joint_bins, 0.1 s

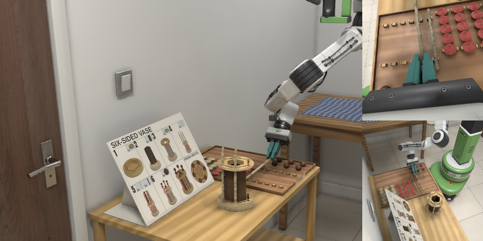R joints -68 70 129 105 -27 -99 33, 633 242 62, 5 73 -68, 100 -3 4, 8. Torso joints 548. Base. Camera -40 2018 774, 50 -82 -28, -86 -51 -3

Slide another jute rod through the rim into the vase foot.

120 130 124 133 128 128 121 16 128 128 128 128
